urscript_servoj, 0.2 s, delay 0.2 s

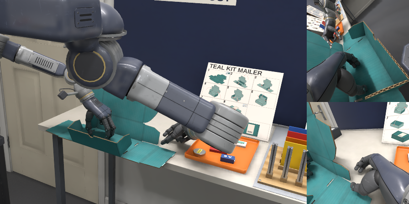R joints 68 65 -109 73 137 -39 -27, 506 -198 830, -16 73 -66, 98 21 0, 36, tips 15 22 124, 24 72 125, 6 73 125, -10 40 66, -21 40 59. L joints 38 77 -113 90 102 -37 -46, 431 42 817, 4 0 -100, -5 100 0, 60, tips 15 -9 124, 24 -84 125, 6 -84 125, -10 -40 66, -21 -39 60. Torso joints 572. Base. Camera -469 -616 1344, 85 41 -33, 45 -89 5
servoj([1.1849, 1.1275, -1.9000, 1.2807, 2.3927, -0.6730, -0.4646]) # right
rq_move(160) # right
set_thumb([0.015, 0.022, 0.124]) # right
set_index([0.024, 0.072, 0.125]) # right
set_middle([0.006, 0.073, 0.125]) # right
set_ring([-0.010, 0.040, 0.066]) # right
set_little([-0.021, 0.040, 0.059]) # right
servoj([0.6553, 1.3419, -1.9664, 1.5781, 1.7772, -0.6424, -0.8079]) # left
rq_move(96) # left
set_thumb([0.015, -0.009, 0.124]) # left
set_index([0.024, -0.084, 0.125]) # left
set_middle([0.006, -0.084, 0.125]) # left
set_ring([-0.010, -0.040, 0.066]) # left
set_little([-0.021, -0.039, 0.060]) # left
set_torso([0.572])
set_base([0.000, 0.000, 0.0000])

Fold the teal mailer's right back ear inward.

servoj([1.0333, 1.1085, -1.8509, 1.1956, 2.3817, -0.6321, -0.4239]) # right
set_thumb([0.015, 0.021, 0.124]) # right
set_index([0.023, 0.072, 0.125]) # right
servoj([0.6256, 1.3461, -1.9950, 1.5645, 1.7415, -0.6273, -0.7662]) # left
rq_move(73) # left
set_thumb([0.014, -0.010, 0.124]) # left
set_index([0.025, -0.103, 0.123]) # left
set_torso([0.571])
set_base([0.000, 0.000, -0.0001])
